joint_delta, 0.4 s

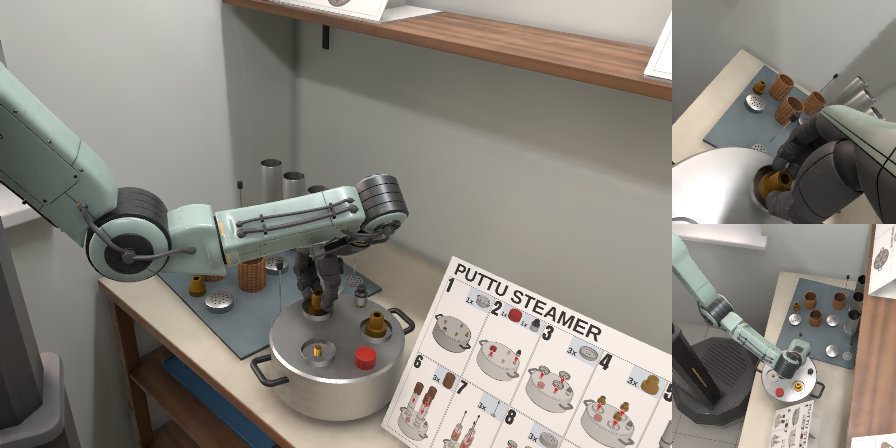R joints 96 28 69 36 -106 -99, 136 -522 137, -1 1 -100, 98 19 -1, 24, tips 19 35 149, 30 78 150, 8 78 150, -14 49 79. Torso joints 827. Base. Camera -641 -213 752, 80 -35 -49, -38 -92 3

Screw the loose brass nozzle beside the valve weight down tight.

R500501498499498496490t500505500i500495500m500495500r500500500 B500500500
